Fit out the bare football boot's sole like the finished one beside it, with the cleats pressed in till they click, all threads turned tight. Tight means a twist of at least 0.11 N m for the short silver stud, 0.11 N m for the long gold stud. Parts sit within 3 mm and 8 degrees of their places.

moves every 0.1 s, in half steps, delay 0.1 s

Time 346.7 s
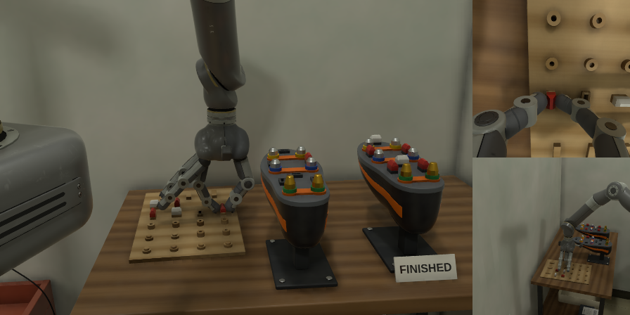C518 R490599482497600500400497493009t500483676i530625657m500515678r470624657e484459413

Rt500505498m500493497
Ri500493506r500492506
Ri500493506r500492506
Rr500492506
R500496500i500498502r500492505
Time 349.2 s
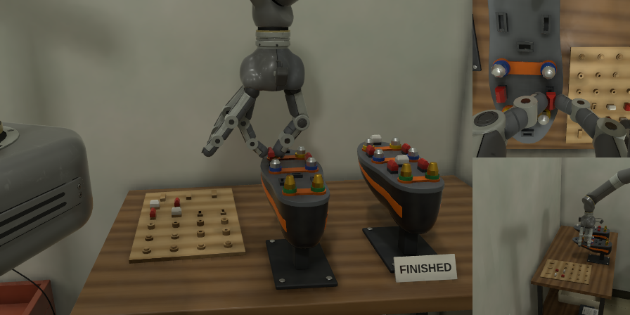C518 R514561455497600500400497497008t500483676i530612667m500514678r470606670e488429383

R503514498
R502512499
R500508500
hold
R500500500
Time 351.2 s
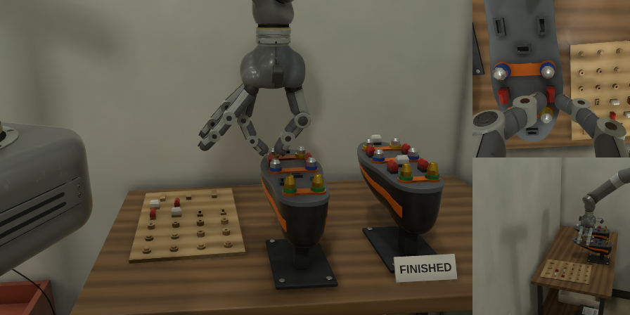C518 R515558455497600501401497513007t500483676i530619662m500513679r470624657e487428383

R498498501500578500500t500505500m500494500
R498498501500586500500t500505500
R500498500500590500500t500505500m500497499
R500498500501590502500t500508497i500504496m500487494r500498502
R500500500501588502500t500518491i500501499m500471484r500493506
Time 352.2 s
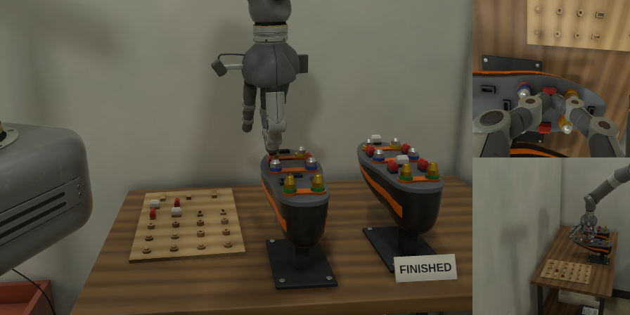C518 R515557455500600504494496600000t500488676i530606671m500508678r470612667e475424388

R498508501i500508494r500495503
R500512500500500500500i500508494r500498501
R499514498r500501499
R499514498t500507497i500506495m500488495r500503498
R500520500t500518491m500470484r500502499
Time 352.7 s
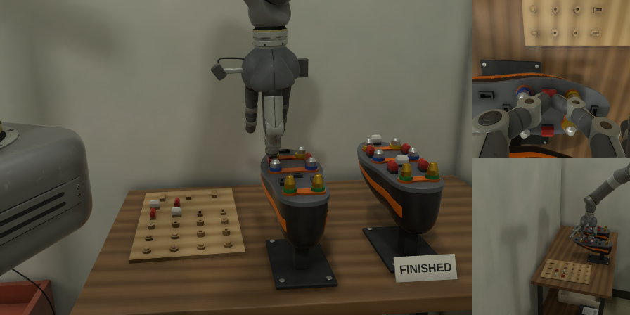C518 R515559455501600505496495600000t500489675i530611668m500508677r470609669e475425389

R500524500t500526486i500503497m500460474r500497502
R499526498t500522489i500502499m500464478r500494504
R499526498t500519491m500468482
Rt500515494i500504497m500473487r500498501
R499520498t500512496i500504497m500478490r500501499
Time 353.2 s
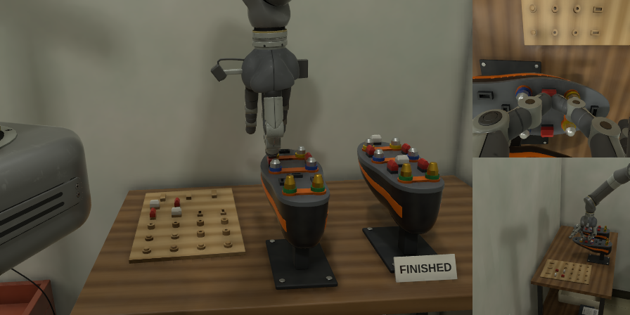C518 R515559456501600505496495600000t500489674i530610669m500508678r470604672e475425390

R499512498t500509498i500505496m500483494r500504497
R499504498t500505499i500506495m500489496r500506496
R499496498t500504499i500508494m500491497r500507496
R499490498t500500499i500508494m500496497r500508495
R499486498t500494500m500505499r500511492
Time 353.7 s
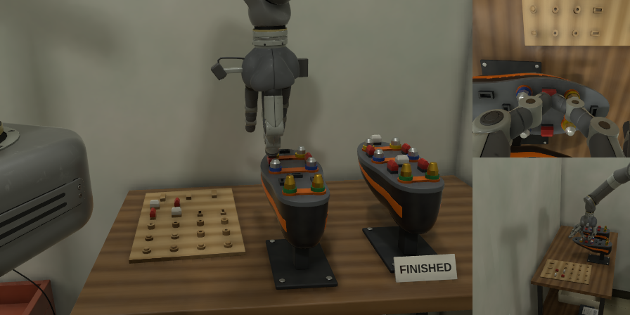C518 R515558455500600504496496600000t500488675i530617664m500508678r470614666e475425389

Rt500490501i500505496m500511500r500512491
R500498500t500491501i500505495m500511501
Ri500505495
Rt500497500i500505496
R500498500i500503497m500501500r500501499
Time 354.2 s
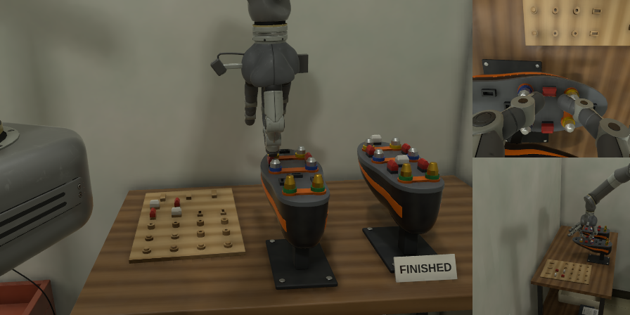C518 R514557455500600504496496600017t500479676i530619662m500519679r470624658e474424388

R500484500
R497468502i500505496
R481472511
R462488522
R439518538498498501500i500505496
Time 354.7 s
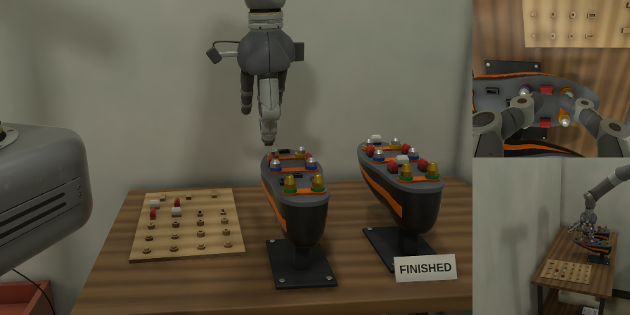C518 R510552458500600504496496600017t500478676i530622659m500519679r470625657e471422387

R420540549
R410552552i500502498
R408552553500498500500
R408552553
R408552553500498500500
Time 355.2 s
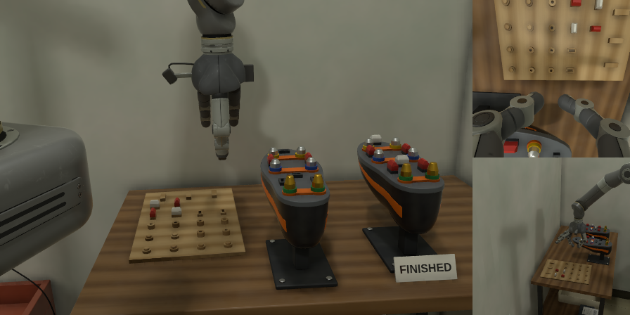C518 R486565472500600503495497600017t500478676i530625657m500519679r470625657e464429401

R408552553
R408552553502498499500
R408552553502496499500
R410550552e452546549
R420546546e455544542
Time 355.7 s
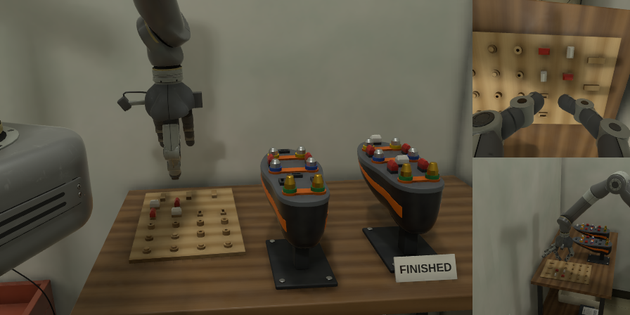C518 R461580487500600503492497600017t500478676i530625657m500519679r470625657e452441415

R436542537501498502500e463540533
R462536522e481532523
R486532508e496522514
R498518501e503510505
hold
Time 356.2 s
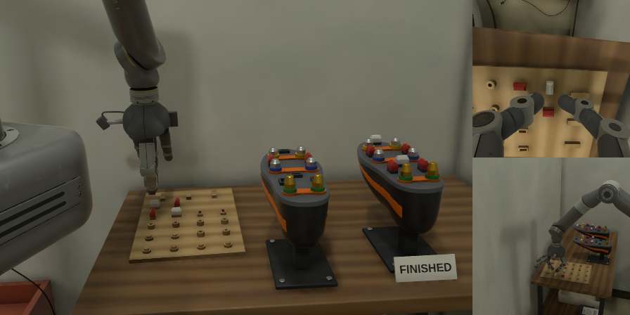C518 R451589492499600503492497600017t500478676i530625657m500519679r470625657e447449421

hold
hold
R502514499
R502528499
R502536499502500499500
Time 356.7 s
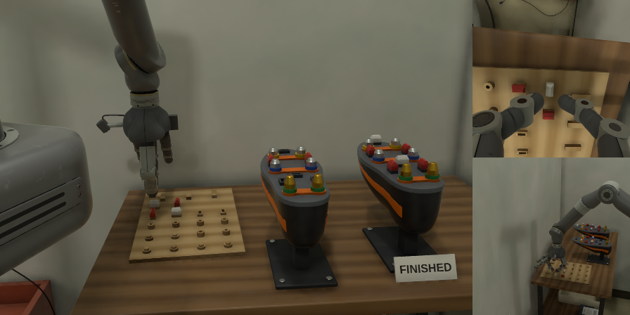C518 R451592492499600503492497600017t500478676i530625657m500519679r470625657e447451422

R502536499
R500528500
R500520500
R500510500
hold
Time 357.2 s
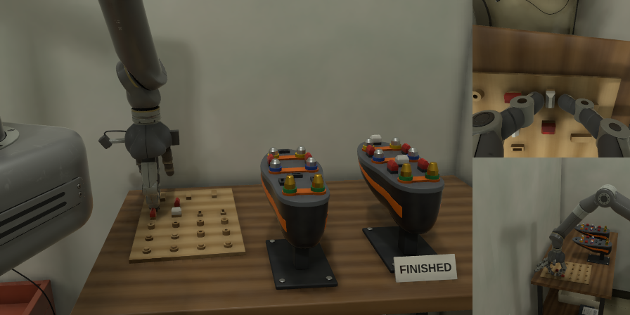C518 R452599492500600504492496600017t500478676i530625657m500519679r470625657e447455424

hold
Rt500505500m500495500
Rt500506500m500494500
Rm500494500
Rt500506500m500494500
Rt500502499i500499501m500496498r500499501
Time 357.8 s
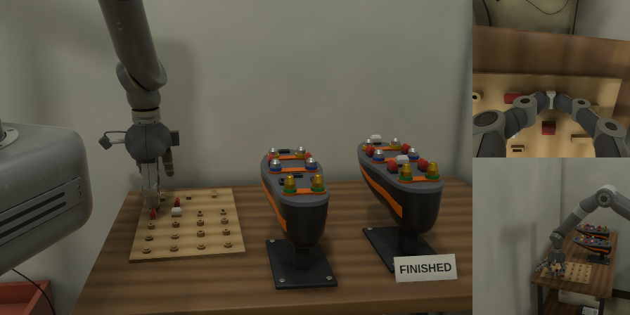C518 R452599492500600504492496600009t500483676i530625657m500515679r470625657e447455424

Rt500504498i500494505m500493497r500494505
Ri500493506m500493496r500493506
Rt500506498i500493506m500491497r500493506
Ri500492506r500492506
Ri500492506r500493505
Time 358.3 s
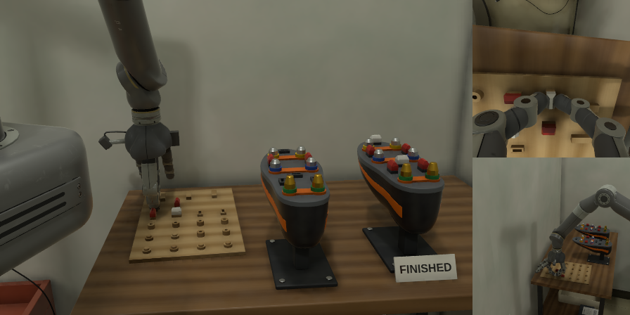C518 R452599492500600504492496600007t500483676i530618663m500514678r470618663e447455424

hold
R500496500i500494504r500494504
R500482500
R503464498
R516446495500502500500i500497501r500497502
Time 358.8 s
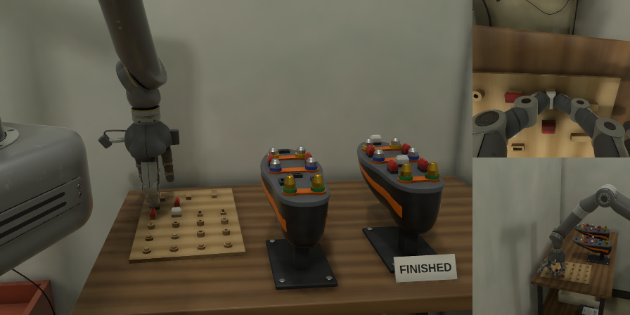C518 R452596492500600504492496600007t500483676i530609669m500514679r470609669e447452423

R534436492
R564428486
R583424480
R593420477498502501500
R593420477
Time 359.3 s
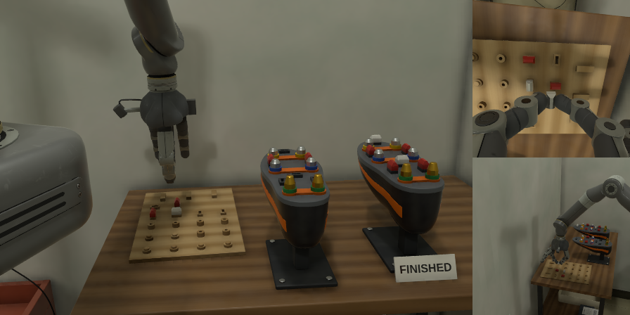C518 R467577488500600504492496600007t500483676i530606670m500514679r470606671e456439413

R593422477499502498500
R594424478499504498500
R602434476
R608448475498502501500
R613472472
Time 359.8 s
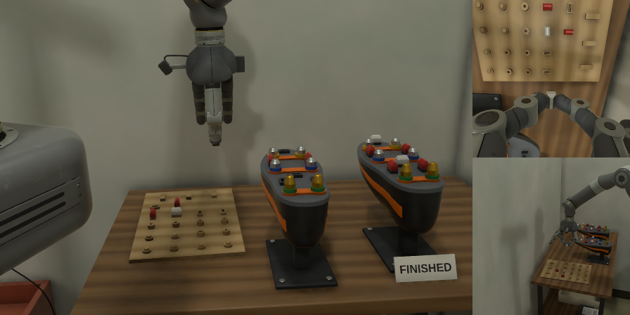C518 R494557482500600504495496600007t500483676i530606670m500514679r470606671e466431402

R617490472500502500500
R608504475
R589512479
R550524487
R518530494499502498500
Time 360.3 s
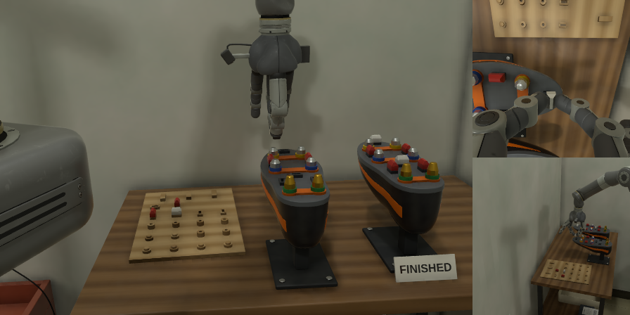C518 R522556475500600504496496600007t500483676i530606670m500514679r470606671e479436400

R501520502
R498506501
hold
hold
R498508501500498500500
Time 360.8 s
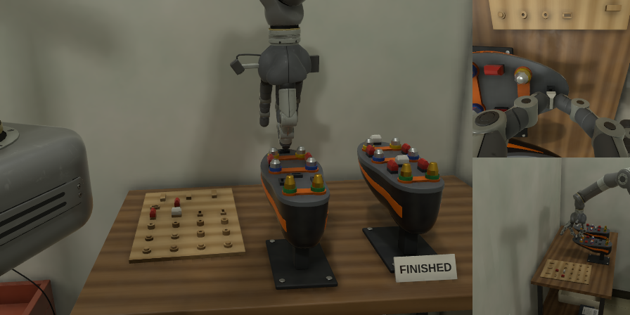C518 R523560475500600503497497600007t500483676i530606670m500514679r470606671e479437401

R500516500502498499500
R500516500
R500510500
R500506500
R500502500
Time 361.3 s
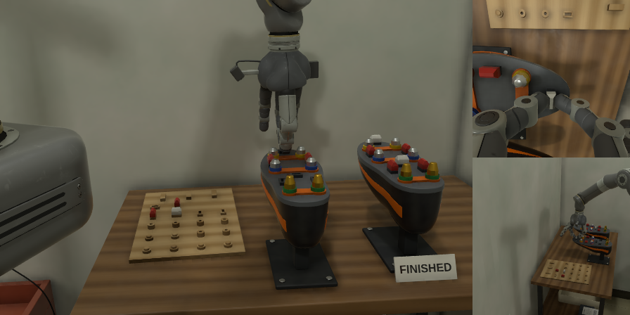C518 R523563475501600504496496600007t500483676i530606670m500514679r470606671e480439402

hold
hold
Rt500503499m500496498
Rt500501500m500499500
Rt500498500m500501500
Rt500497500m500503500
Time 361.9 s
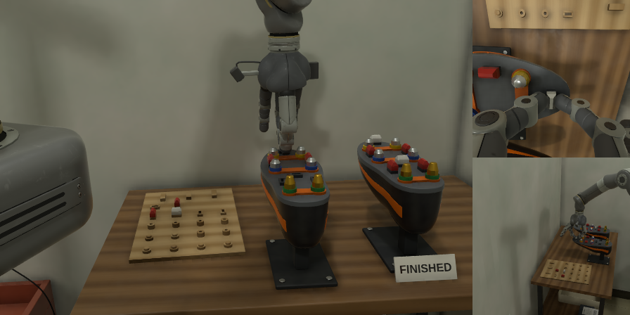C518 R522563475501600504496496600009t500483676i530606670m500515679r470606671e480439402

Rt500496500m500504500
Rt500496500i500505497m500505500r500505497
Rt500498499i500511493m500503499r500511492
Ri500512492m500501499r500513490
Ri500511492r500512491
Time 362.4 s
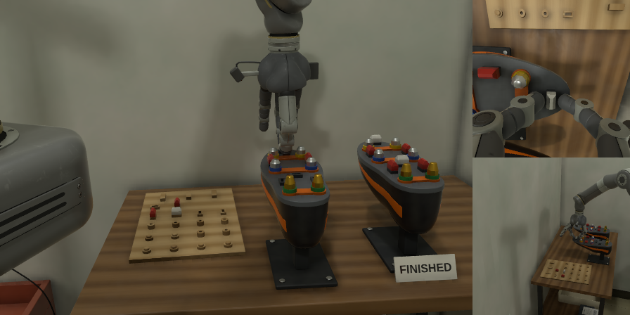C518 R522563475501600504496496600018t500479676i530613666m500520678r470613666e479439402

Ri500509493r500508493
R500492500r500505496
R500476500
R500472500500510500500t500504500i500502498m500495500r500503497
R500480500498530501500i500501499
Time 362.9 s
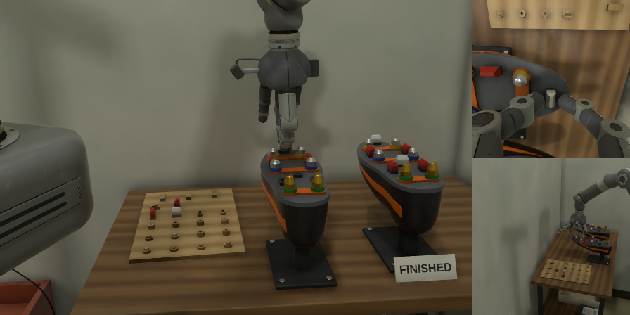C518 R523560475501600504497496600017t500479676i530624658m500519678r470623659e478437401

R500492500498554501500t500504500m500495500
R500498500500574500500t500504500m500495500
R500498500500584500500t500504500m500495500
R502498499500588500500t500504500m500495500
R500500500500590500500t500504500m500495500
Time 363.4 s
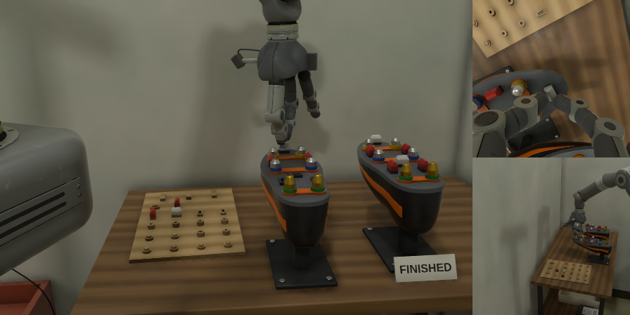C518 R523558475502600503556496583003t500485676i530624657m500511678r470621660e472437405

R500500500500590500500t500504500m500496500
R500498500502584499500t500504500
R500498500502574499500t500501500m500498499
R500500500500558500500t500508497i500497503m500486494r500502498
R502500499500540500500t500504499i500493506m500492497r500494505
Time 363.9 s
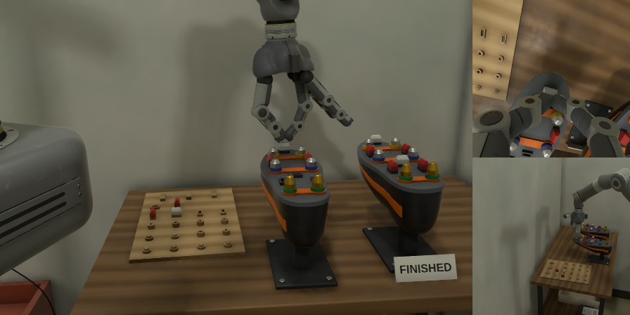C518 R523558475504600501598496519000t500488676i530624657m500508678r470621660e465438409

R500502500500522500500t500502499i500493506m500495498r500495504
R500504500500508500500t500502499i500492506m500495498r500497502
R500508500t500503499i500493505
R502514499t500503499m500495498r500503498
R499516498t500502499i500495503
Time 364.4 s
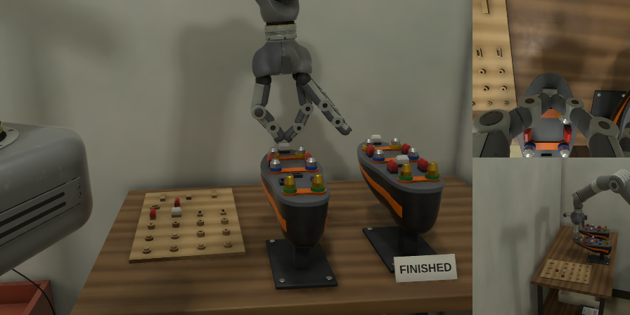C518 R523558475504600501600496504000t500488676i530614666m500507678r470612668e464439410

R497522499t500507497i500498501m500488495
R497526499t500520490i500498501m500471484
R497528499t500530483i500495503m500458471r500499500
R497530499t500531482i500493505m500456469r500497502
Rt500527485i500492505m500460474r500496503
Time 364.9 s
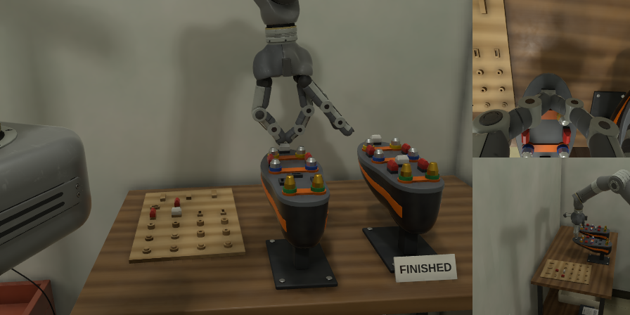C518 R523559475504600501600496504000t500489675i530608669m500505676r470613667e464440410

R497526499t500524488i500492504m500465479
R497518499t500520490i500496502m500470483r500502498
R497510499t500517492i500501500m500474487r500503498
R497502499t500513495i500504498m500480491r500504497
R497496499t500511495i500505497m500483492
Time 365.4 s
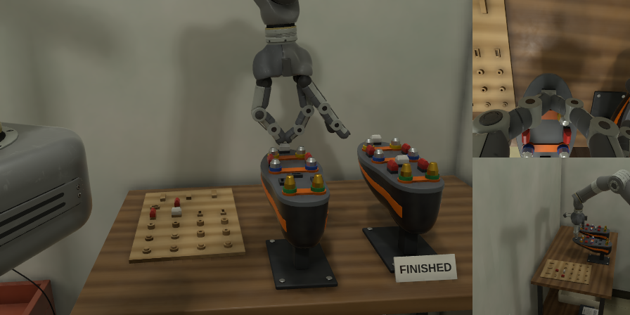C518 R523559475504600501600496504000t500489675i530602673m500506676r470609670e464440410

R499490498t500503498i500511493m500495497r500505496
R500488500t500493500i500516489m500508500r500513490
Rt500490501i500517487m500513501
Rt500491501i500512490r500511491
Rr500508493
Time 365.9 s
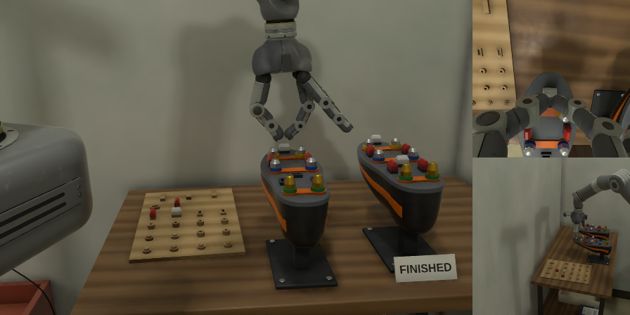C518 R523557475504600500600496504012t500481676i530622659m500516678r470620661e464439410

Ri500503498r500505496
R502490499
R500472500m500501500
R487460501500508500500
R463462503500522500500
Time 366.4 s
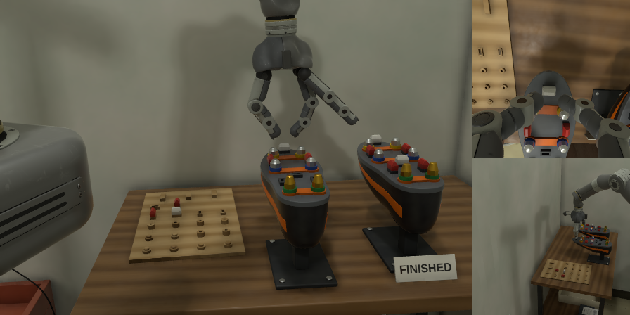C518 R522552475504600501600496502018t500478676i530625657m500519678r470625657e462436408

R430474506500540500500
R400488511498560501500
R386516510498574501500
R390546510497578499500
R402570510500578500500
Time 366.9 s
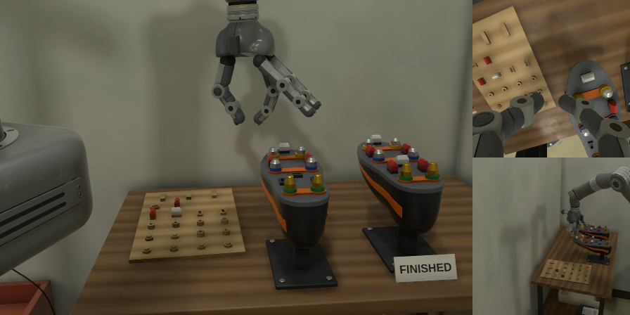C518 R499551477503600498588496453018t500478676i530625657m500520678r470625657e444434410

R409584511500576500500
R414590508500574500500
R414592508500574500500
R421586507500570500500
R430578506500562500500
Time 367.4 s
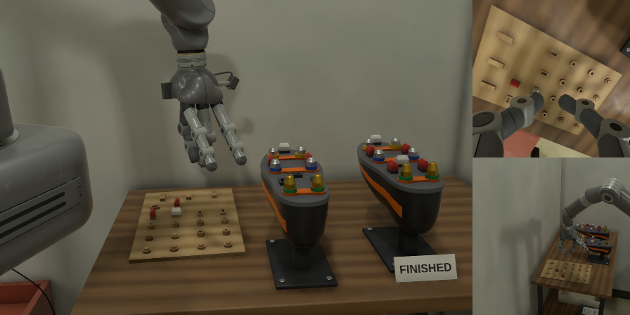C518 R472577479501600496529496404018t500478676i530625657m500520678r470625657e426447420

R449564504502544499500
R476548502502522499500
R493530500
R500512500501500502500
hold
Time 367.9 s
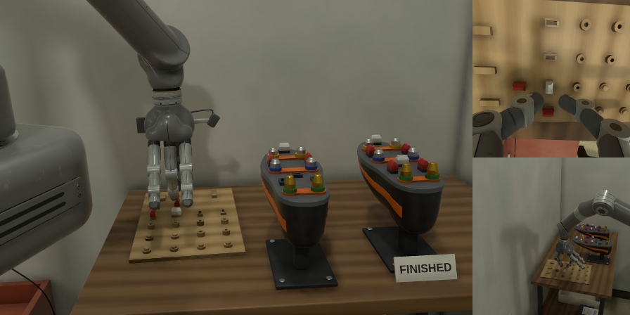C518 R465589480501600496508496400018t500478676i530625657m500520678r470625657e420455423

hold
R500498500500500500500
R500506500
R500520500
R499532498
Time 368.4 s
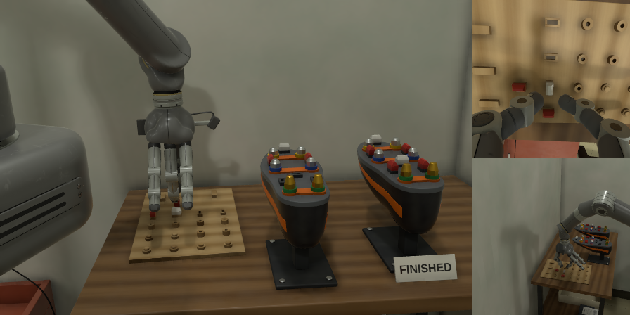C518 R465592480500600496508496400018t500478676i530625657m500520678r470625657e421456424

R500536500
R500534500
R500526500
R502514499
hold
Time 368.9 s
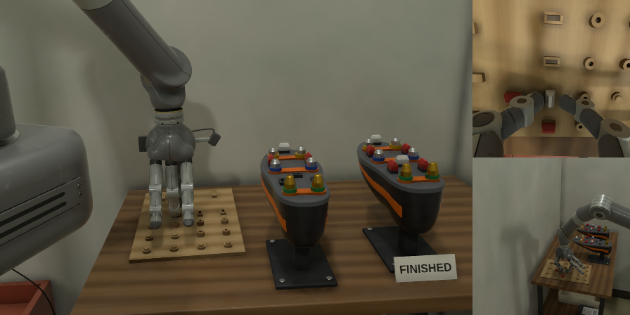C518 R465598480500600496508496400018t500478676i530625657m500520678r470625657e422461426

R500500500
Rt500505500m500496500
Rt500506500m500495500
Rm500495500
Rt500501500m500495500
Rm500495500
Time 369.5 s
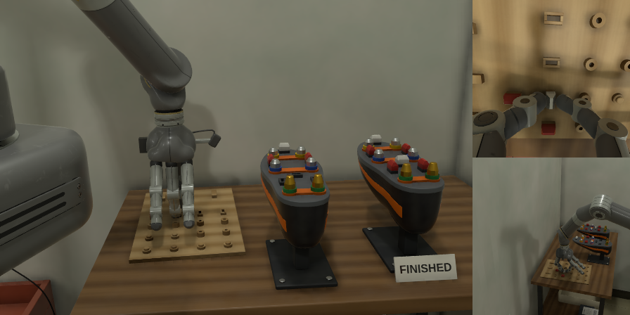C518 R465598480500600496508496400010t500482676i530625657m500515678r470625657e422461426

Rt500503499m500497499r500499501
Rt500506498i500496503m500495497r500495504
Ri500493506r500493506
Rt500507498i500493506m500494498r500493506
Rt500506498i500492506r500492506
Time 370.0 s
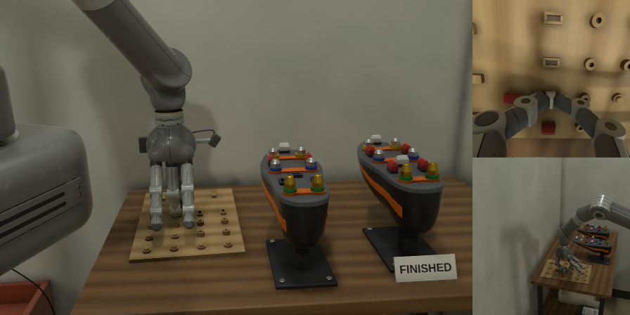C518 R465598480500600496508496400008t500483676i530619662m500514678r470619662e422461426

Ri500493505r500493505
R500498500i500495504m500493497
R500482500i500494504r500494504
R503462498i500496503r500494504
R515444489i500499500
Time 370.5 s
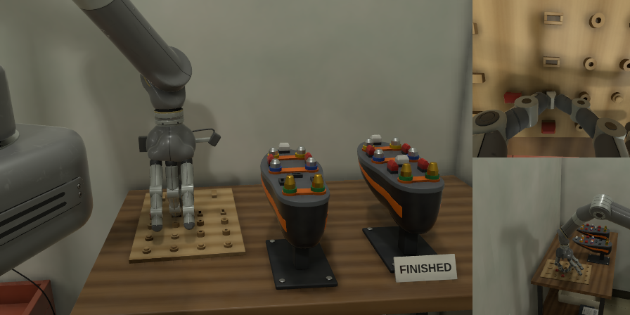C518 R465596480500600496508496400007t500484676i530610669m500515678r470610668e421458425

R529434479502500499500t500504499i500499500r500497502
R551424464503502501500
R569418451i500496502r500498501
R576414444503502501500
R576414444503502501500
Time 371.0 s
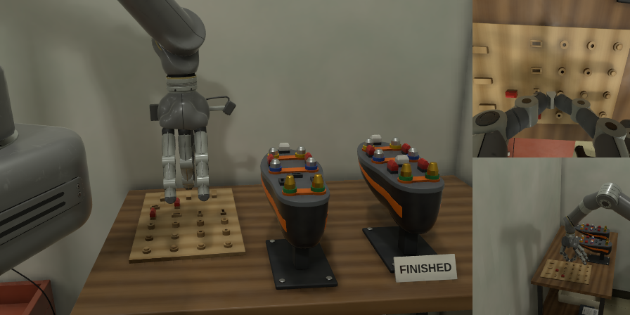C518 R478576471500600499507499400007t500484676i530607670m500515678r470606671e427440415

R575414445
R577416446500502500500
R582428441503502501500
R591446434503502501500
R599474431503502501500
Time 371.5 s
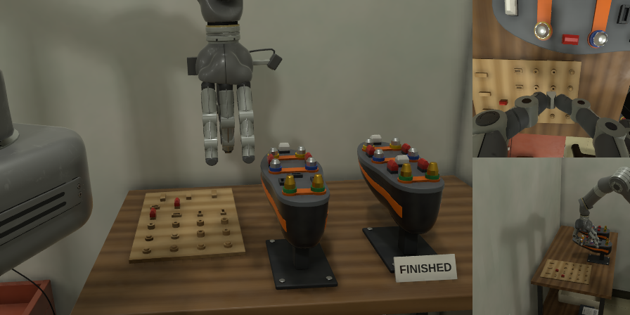C518 R499554455500600502506502400007t500484676i530606670m500515678r470605671e438426403

R599502431502502499500
R590518436502502499500
R575522445
R546528467
R516532488
